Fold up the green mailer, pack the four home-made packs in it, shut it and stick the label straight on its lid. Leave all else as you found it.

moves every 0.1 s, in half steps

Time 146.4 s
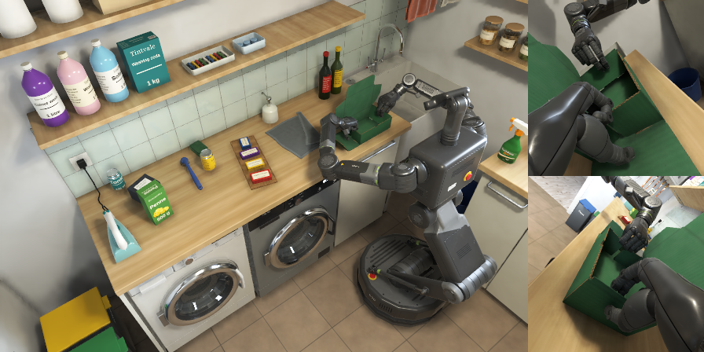C546 R641835682470595492420471448012t515532623i523559624m506560624r490542559l478541553e731814657 L596841653528595516421532448021t515494625i521457563m505460564r491463559l478462555e552810560

R499500497t503526490i498489496m499488494r500501499l500501499
Lt500502500
Rt503527489i498488495m499487493r500501499 Lt500502500
Rt504528488i499487495m499486493 Lt500500499r500500501
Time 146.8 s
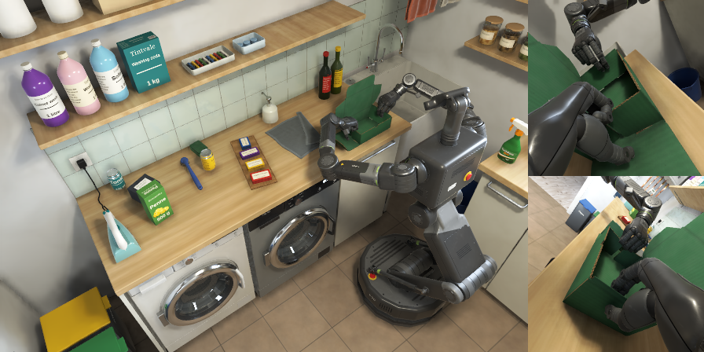C546 R641835682470595492420471448011t515533623i523559624m506559624r490543558l478541552e731814657 L596841653528595516421532448021t515494625i521457563m505460564r491463559l478462555e552810560

hold
R498504499502498496500t503526490i498488496m499487494r500500499l500500499 Lt500499500
R497508503506494492500t503522492i498490497m500489495r500500498
R496514505508492486500t503519493i498491496m500490495
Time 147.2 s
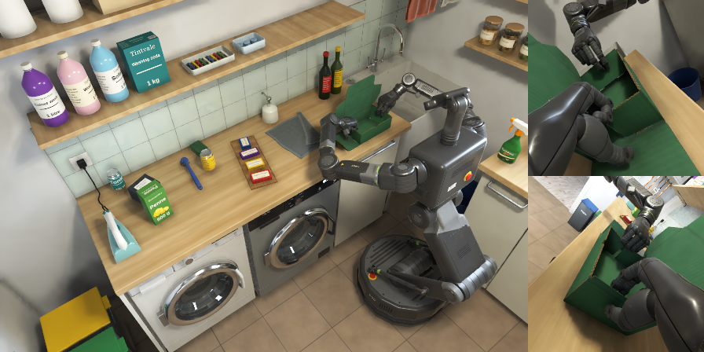C546 R641835683473596493420473446011t516534623i523560625m505560624r490543557l478542552e730813657 L596841653528595516421532448020t515494624i521457563m505460564r491463560l478462555e552810560

R495520507509494484500t502517495i499491497m500490496
R498526506509498484500t501515495i499492497m500491496
R498530506510500487500t500516495i499493498m500494498
R498536506508500486500t500515495i499494498
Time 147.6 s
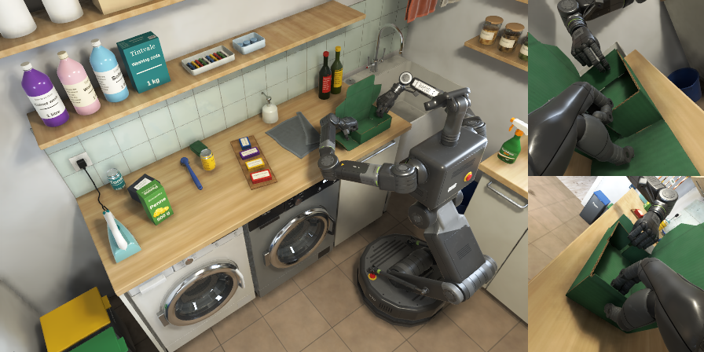C546 R641836683481598499420484443009t517535623i523559624m506559623r490543556l478541551e727811658 L596841653528595516421532447020t515494625i521457563m505460564r491463560l478462555e552810560

R498540506508500486500 Lt500501500
R498540504505502489500t500513496
Lt500500499
Lt500499500
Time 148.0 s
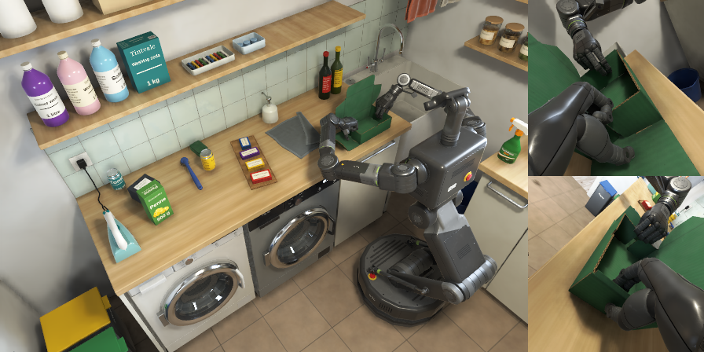C546 R640839683487599503419491443009t516536623i523560624m506559623r490543556l478541551e726811659 L596841653529595516421532448020t515494624i521457563m505460564r491463560l478462555e552810560

Lt500499500
R499522502t500512496 Lt500500501
Rm500495499 Lt500501500
Ri499495499 Lt500500499
Rt500510497i499496499m500496499
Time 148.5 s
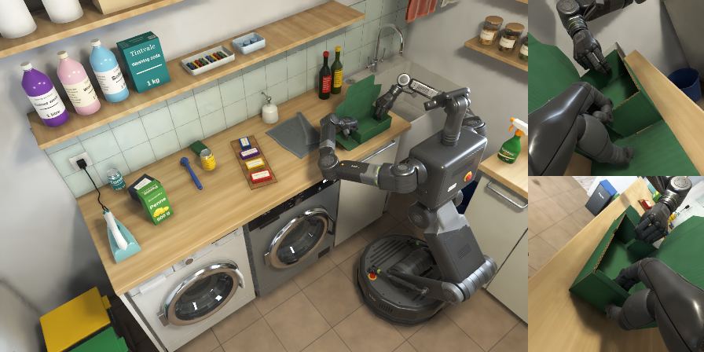C546 R640839683487599503419491443009t516536623i523560624m506559624r490543556l478541551e726811659 L596841653528595516421532448020t515494624i521457563m505460564r491463560l478462555e552810560

R499524502502500494500t500508498i499497499m500496499 Lt500499500
R499526502504500491500t500507498m500497499
R499528502504500491500t500506499m500497500
R500526500501500492500t500505499i500498500
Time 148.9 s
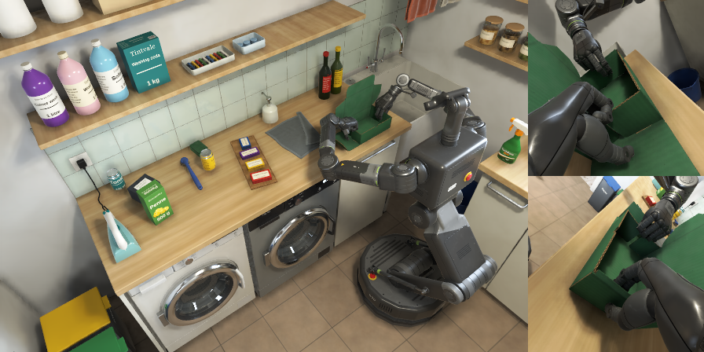C546 R640839683490599506418495442010t516535623i523560624m507560624r490543554l478541551e726811659 L596841653529595516421532447019t515493625i521457563m505460564r491463560l478462555e552810560

R500526500501502492500m499498500
hold
R502526501501500494500
R502526501501500494500t500505499 Lt500501500
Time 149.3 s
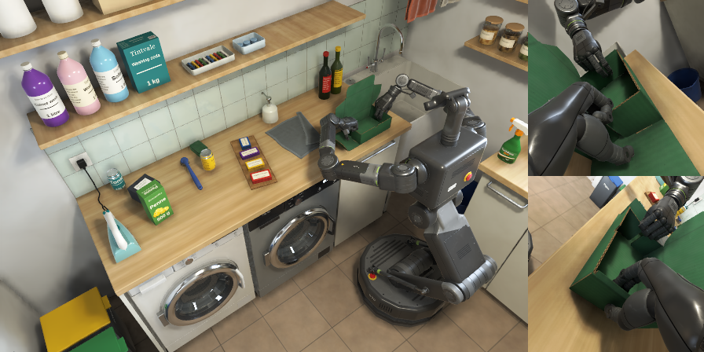C546 R640840683492599508418498443010t516534623i523560625m506560624r490543554l478541551e725810659 L596841653528595516421532448019t515493625i521457563m505460564r491463560l478462555e552810560

R502524501499500493500
R502524501
hold
hold
R502524501498500495500t500504499i500499500m500499500 Lt500499500
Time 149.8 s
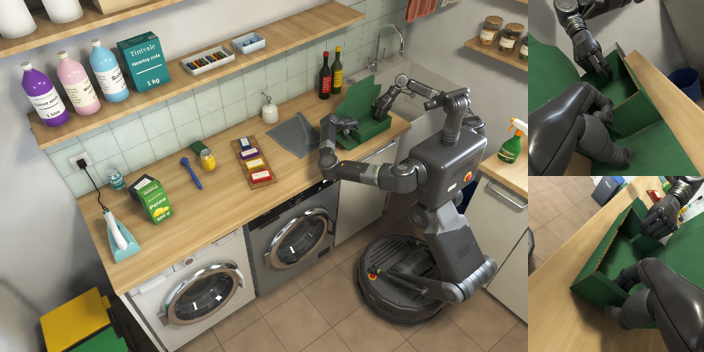C546 R640840683494599509418500443011t516534624i523560625m506559624r490543554l478541551e725810659 L596841653529595516421532448020t515494624i521457563m505460564r491463560l478462555e552810560

R502526501499500493500t500501500i500499500r500500501 Lt500501500
R502526501499502493500t500499500i500501500m500501500 Lt500501500
R502526501499502493500t500499500i500502500m500502500r500500501 Lt500499500
Rt500499500i500503500m500503500 Lt500499500
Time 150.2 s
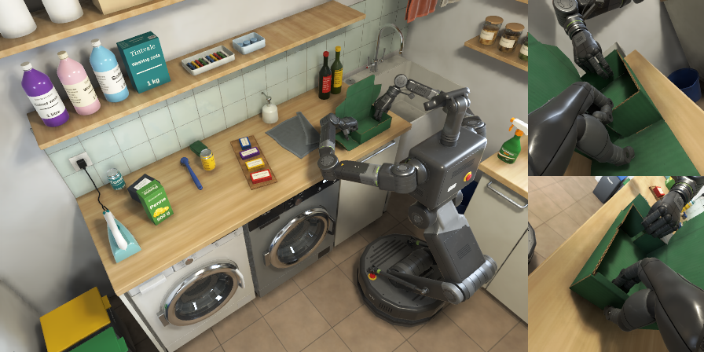C546 R640840683496599511418503443015t516531624i523561625m506561624r490543552l478541551e724810659 L596841653529595516421532448020t515494625i521457563m505460564r491463560l478462555e552810560

hold
Lt500501500
Rt500501499
Lt500499500
Lt500499500
Ri500499500
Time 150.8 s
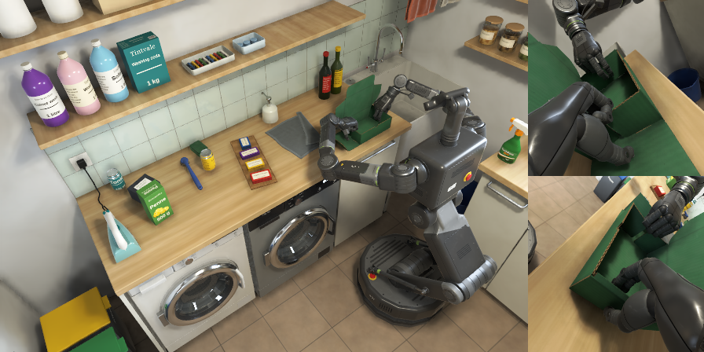C546 R639841683496599511418503443018t516530624i523563625m506563624r490543552l478541551e724810659 L596841653529595516421532448020t515493625i521457563m505460564r491463560l478462555e552810560

Rm500499500r500500503 Lt500502500
Rt500502500 Lt500501500
Lt500500499
Lt500499500
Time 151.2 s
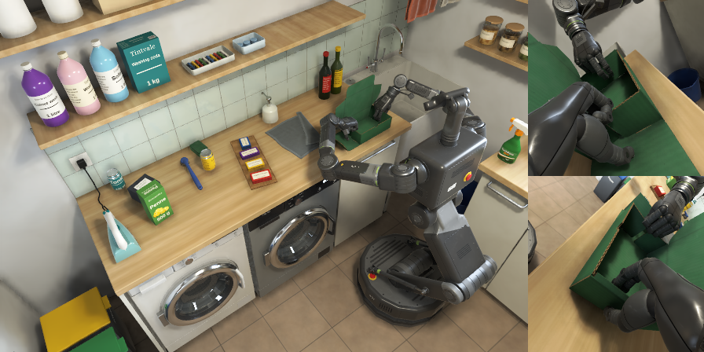C546 R639841683496599511418503443017t516530624i523563625m506562624r490543552l478541551e724810659 L596841653529595516421532448020t515494624i521457563m505460564r491463560l478462555e552810560

R507518503492500503500t500511497i499495499m500496499r500498514l501498507
R507512503485498513500t502524491i498489496m500490496r500498511l501498505e513510495
R508506506480498522500t503534485i498484494m500486493r499499507l501500502 Lt500501500
R507504505476498525500r499501502l501501498 Lt500500499
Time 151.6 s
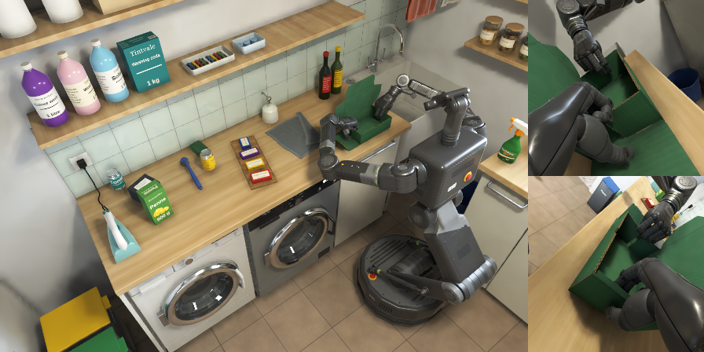C546 R640840683485599504419490442006t515532624i522554622m506554621r490543558l478540555e726811659 L596841653529595516421532448020t515494625i521457563m505460564r491463560l478462555e552810560

R505502504474498526500t504534484i499491497m499492497r500500499 Lt500500499
R505498504474498526500t504536483r500499499l500501498 Lt500499500
R501498503479498524500r500499499l500501498
R499502502484500517500t504535483m500493496
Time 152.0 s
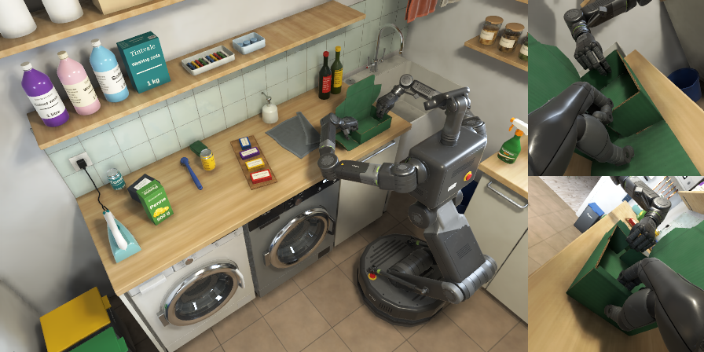C546 R640839683472596492423472442006t516533624i523554623m505554623r489545558l478541553e728815657 L596841653528595516421532448020t515493624i521457563m505460564r491463560l478462555e552810560

R498506499l500501498
R496512498
R496516498500502496500r500499499
R494518498505504485500
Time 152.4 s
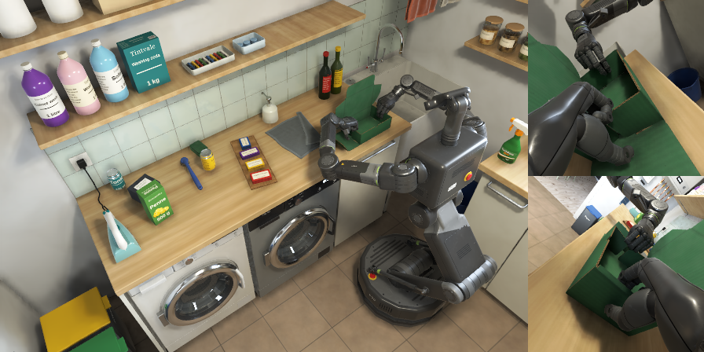C546 R640839684470595492424471442005t516534624i523554623m506554623r489545558l478542551e728816657 L596841653528595516421532448019t515493624i521457563m505460564r491463560l478462555e552809560

R494520498510504476500 Lt500501500
R496520498512506472500m500492496 Lt500501500
R498520499510504476500r500499499
R498518499505504485500t503532484i498490496r500499499
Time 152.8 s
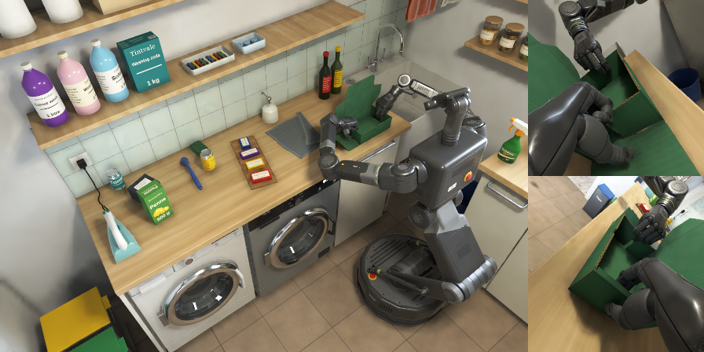C546 R640840684484599503419489442004t516536623i523555623m506555623r489544555l478542551e727812658 L596841653528595516421532448020t515494624i521457563m505460564r491463560l478462555e552810560

Rm499491495
R500518500 Lt500499500
Lt500501500
Lt500501500
Lt500499500
Rt502529486i499492496m500493496 Lt500499500
R500518500497500497500t501525489i500494497m500495497
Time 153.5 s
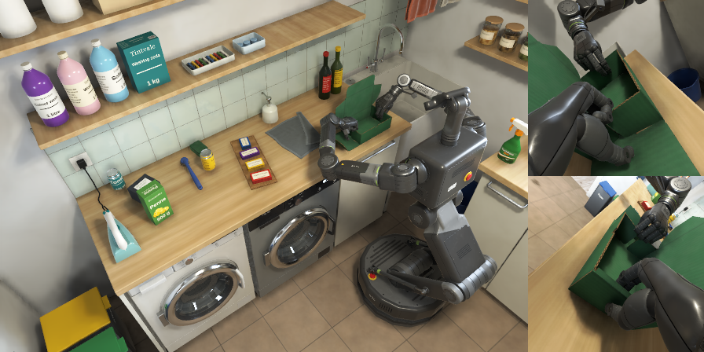C546 R640840684485599503419490442004t516536623i522555623m506555622r489544555l478542551e727812658 L596841653528595516421532448020t515493624i521457563m505460564r491463560l478462555e552810560

R500520500498500495500t501522491i500496498m500496498 Lt500501500
R500520500499502493500t500519492i500496499m499497499
R500520500501502494500t500518493i499497499m499498499 Lt500499500
Rt500516494i499497499 Lt500499500
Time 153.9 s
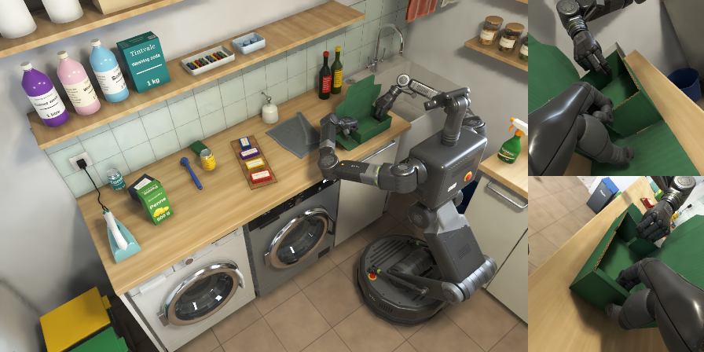C546 R640840684488599505419493442005t516536623i523556624m506556623r489544555l478542551e726811659 L596841653528595516421532448020t515494624i521457563m505460564r491463560l478462555e552810560

Rt500515494i499497499m500498499
Lt500501500
Rt499514495i500497499
Lt499500500
Rm500498500 Lt500499500
Ri499498499
R500518500497500497500t499511496i499499500m500499500
R500520500498500495500t499509497m501500500 Lt500501500
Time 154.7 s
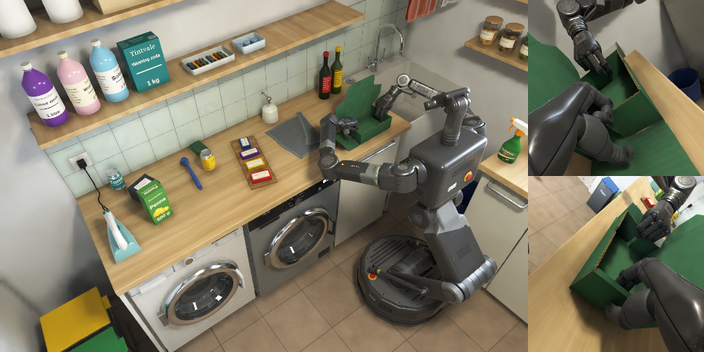C546 R640840684488599505419493442006t516536623i523556624m506556623r489544555l478542551e726811659 L596841653528595516421532448019t515493625i521457563m505460564r491463560l478462555e552810560

R498520499499502493500t499508497i501500500
R499520497499502493500t499507498m500501500 Lt500501500
R499522497499502493500
R501522498499500493500t499506498i499501500 Lt500499500
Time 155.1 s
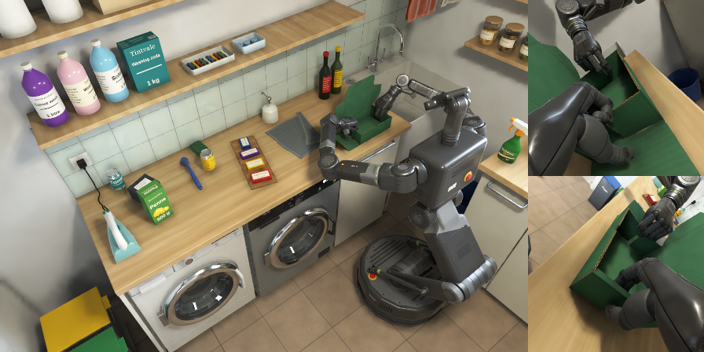C546 R640840684490599507418496443007t516535623i524557624m506557623r490543554l478542551e726811659 L596841653528595516421532448020t515494625i521457563m505460564r491463560l478462555e552810560

R501522498500500491500t500506498i499500500 Lt500499500
R501522498500500491500 Lt500501500
Rt500506499m500499500
R501522498498500495500 Lt500500499
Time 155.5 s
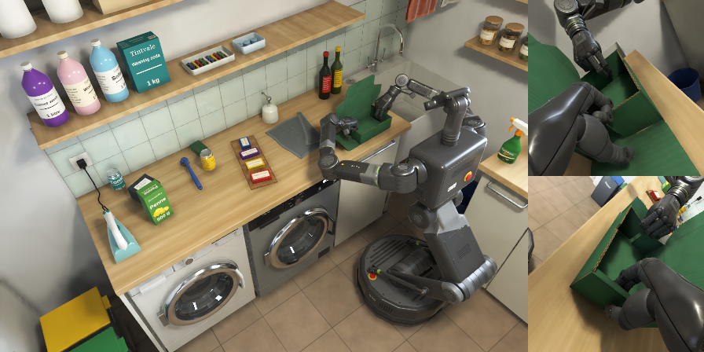C546 R640840684493599509418499443007t516535623i523557624m506557623r490543554l478542551e725810659 L596841653528595516421532448021t515494625i521457563m505460564r491463560l478462555e552810560

Lt500499500
hold
hold
R500522500498500495500t500503499r500500501 Lt500501500
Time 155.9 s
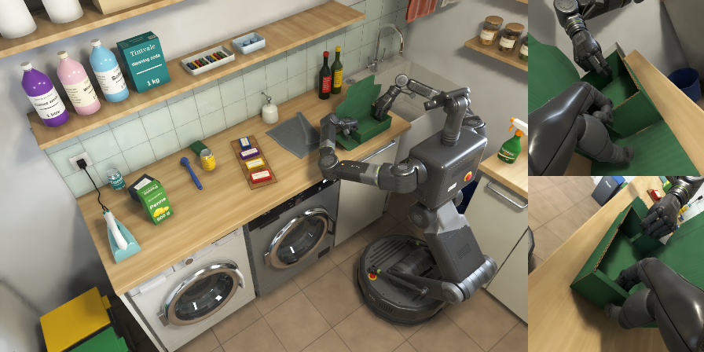C546 R640840684494599509418500443007t516535624i523557624m506557624r490543554l478542551e725810659 L596841653528595516421532448020t515493625i521457563m505460564r491463560l478462555e552810560

R499524497t500500499r500500501 Lt500500499
R499524497499500493500t500499500i500501500m500501500r500500501 Lt500500499
R501524498499500493500t500499500i500502500m500502500r500500501 Lt500499500
Rt500499500i500503500m500503500r500500501
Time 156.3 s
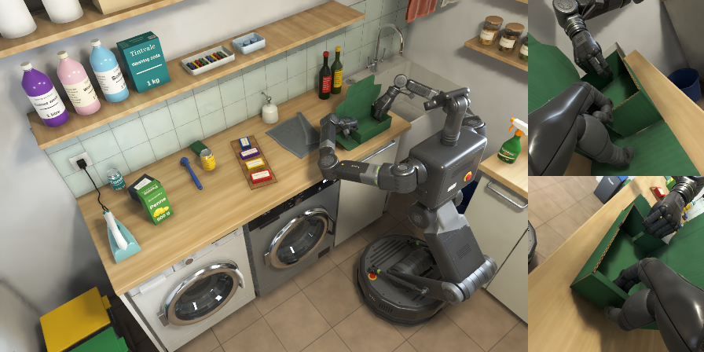C546 R640841684496599511418503443011t516532624i523558624m506558624r490543553l478542551e724810659 L596841653529595516421532448020t515493624i521457563m505460564r491463560l478462555e552810560

Rt500499500i500503500m500503500
R504520502497502497500
hold
Rm500501500
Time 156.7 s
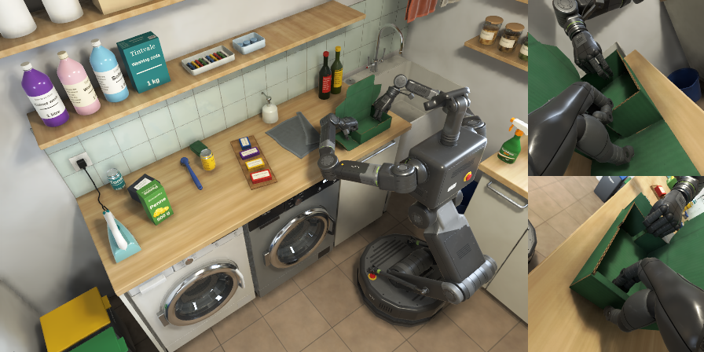C546 R639841683496599511418503443015t516530624i523561624m506561624r490543552l478542551e724810659 L596841653528595516421532448019t515493624i521457563m505460564r491463560l478462555e552809560

hold
Lt500501500
Rr499501503 Lt500501500
Rt500501499
hold
Rr500501503
L501512498t500499500
Rt501502500r500501504 L501510498t500501500
L501508498t500501500
Lt500499500
Lt500499500
hold
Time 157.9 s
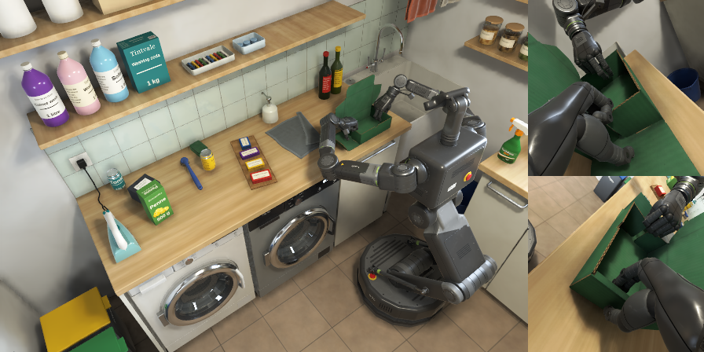C546 R639841684496599511418503443015t517531624i523561624m506561624r490543554l477542551e724810659 L596841653528595515421532448020t515494624i521457563m505460564r491463560l478462555e552809560

Lt500501500
Rt500502500
R506520502 Lt499500500
R507522503 L501506498t500499500
Re502500501
R507524503
Lt500501500
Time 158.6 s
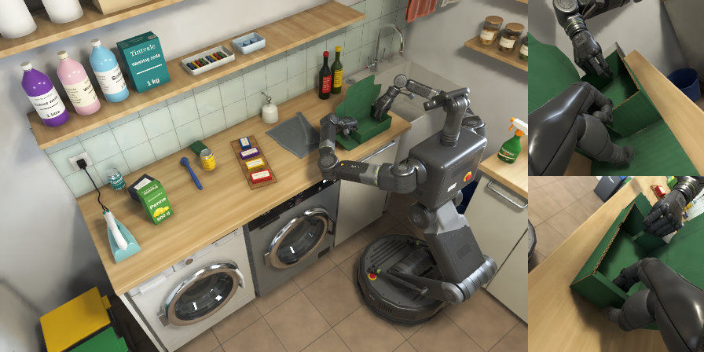C546 R640841684496599512418503443015t516531624i523561624m506561624r490543554l477542551e725809660 L596841653529595515421532447019t515493625i521457563m505460564r491463560l478462555e552810560

hold
R507526503 Lt499500500
Rt500501499 Lt500499500
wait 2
Rr499501504 Lt500501500
hold
Lt500500499
Lt500499500
hold
Rt499502500
Rr500501504 Lt500501500
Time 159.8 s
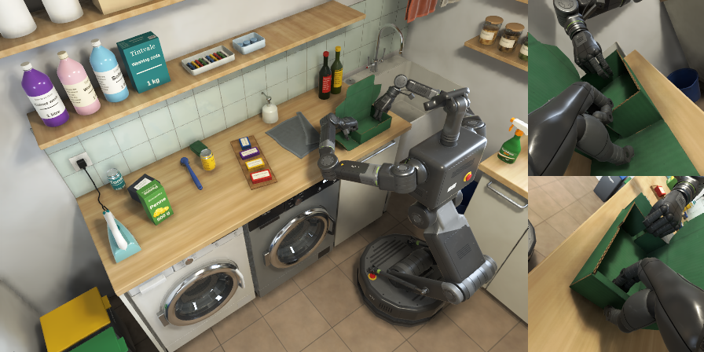C546 R640841684496599512418503443015t516531624i523561624m506561624r489543554l477542551e725809660 L596841653529595515421532447019t515493625i521457563m505460564r491463560l478462555e552810560

Lt500501500
hold
Rr500501503
hold
Rt500501500 Lt500501500
Lt500501500
Lt500499500
hold
R506526502493500497500t500497500i500504501m500505501r500500505l500499501
R504526502490500502500t499489500i501511501m500511501r501499511l500499502 Lt500502500
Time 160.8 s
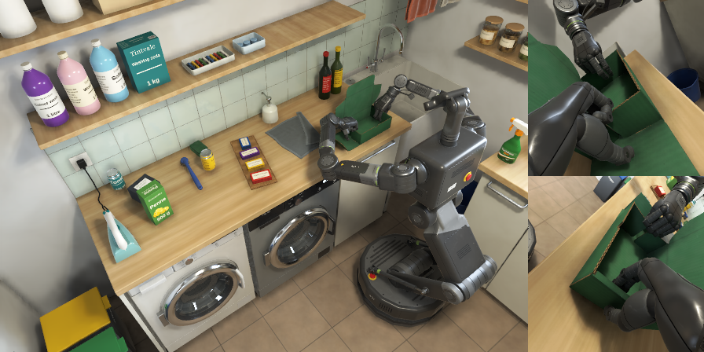C546 R640841684496599511418503443016t516531624i523562624m506562624r490543554l477542552e725809660 L596841653529595515421532447019t515493625i521457563m505460564r491463560l478462555e552810560

R502526501486500507500t499481500i501517501m500516501l501498505 Lt500502500
R503524499485500509500t499480501i501519501m500518501r500499515l501499503 Lt500500499
R501526498484498511500t500487500i500514500r499500513l502497504 Lt500499500
R501526498484498511500m500507500r499500517l501499503
